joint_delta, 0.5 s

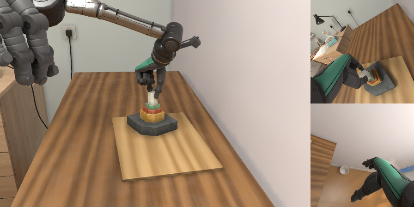R joints 130 17 -79 89 -97 99 -110, 496 32 1181, 0 0 -100, 100 0 0, 96, tips 15 -12 123, 21 106 124, 4 106 125, -13 107 122, -28 104 102. L joints -45 135 14 52 112 -95 129, 476 615 933, 0 1 -100, 80 -60 -1, 8, tips 15 -30 124, 15 -61 126, 7 -45 62, -10 -42 56, -22 -42 51. Torso joints 197. Base. Camera 724 -172 1252, -27 88 -40, 95 30 3

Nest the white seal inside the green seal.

R500498499497500500499500 L477506505485505502497492t504465484i507534482m500500501r500500500l501500500 B500500500
